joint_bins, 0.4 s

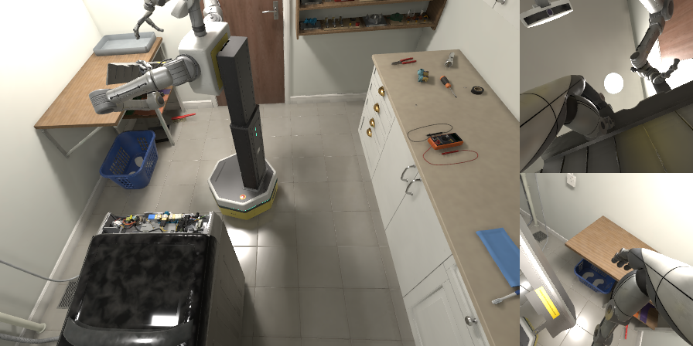R joints 97 85 -78 128 97 -60 49, 555 -222 1253, -20 10 -97, 92 38 -15, 104, tips 6 -32 120, 25 134 120, 7 134 121, -11 135 116. L joints 71 48 -112 116 -98 -97 100, 478 47 1221, 85 -37 39, 50 30 -81, 0, tips 18 -45 133, 25 -56 135, 7 -57 136, -11 -47 60. Torso joints 819. Base. Camera -713 1248 2017, 25 -58 -78, -95 -30 -9

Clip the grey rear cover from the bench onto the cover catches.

129 119 129 124 134 126 138 255 128 128 128 128 128 128 128 128 128 128 128 128 129 128 127 125 117 127 128 0 128 128 129 128 128 128 128 128 128 128 128 128 128 128 128 128
